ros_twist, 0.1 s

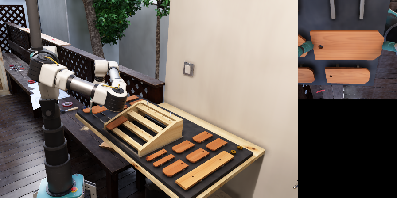R 278 64 94, -10 24 -97, -99 1 10, 147, tips 0 -77 200, 66 39 199, -75 43 199. Base. Camera 294 -1411 764, 20 90 -39, 98 -20 3

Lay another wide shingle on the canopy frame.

twist: {linear: {x: 0.000, y: 0.000, z: 0.000}, angular: {x: 0.00, y: 0.00, z: 0.00}}
gripper: {position: 0.132}
thumb: {thumb_x: 0.000, thumb_y: 0.000, thumb_z: 0.000}
index: {index_x: 0.000, index_y: 0.000, index_z: 0.000}
middle: {middle_x: 0.000, middle_y: 0.000, middle_z: 0.000}
cmd_vel: {linear: {x: 0.000, y: 0.000}, angular: {z: 0.00}}
